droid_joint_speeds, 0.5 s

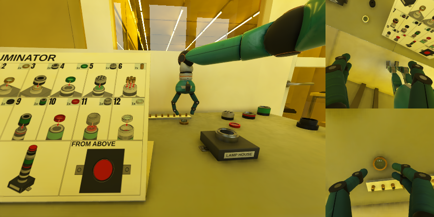R joints 92 59 -69 60 90 -89 -44, 613 -339 61, 0 -1 -100, 41 91 -1, 55, tips 0 -37 146, 12 35 146, -12 35 146. L joints 115 105 -60 124 -65 100 -41, 361 329 308, 24 0 -97, 0 -100 0, 126, tips 0 75 145, 12 -74 147, -12 -74 147. Torso joints 447. Base. Camera 191 -38 191, 89 -39 -22, -40 -91 0

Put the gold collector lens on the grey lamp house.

[-0.13, -0.07, 0.00, -0.04, -0.05, 0.13, 0.15, 0.55, 0.000, 0.001, -0.002, 0.000, 0.000, 0.000, 0.000, 0.000, 0.000, 0.00, 0.00, 0.00, 0.00, 0.00, 0.00, 0.00, 0.00, 0.000, 0.000, 0.000, 0.000, 0.000, 0.000, 0.000, 0.000, 0.000, 0.000, 0.000, 0.000, 0.000]
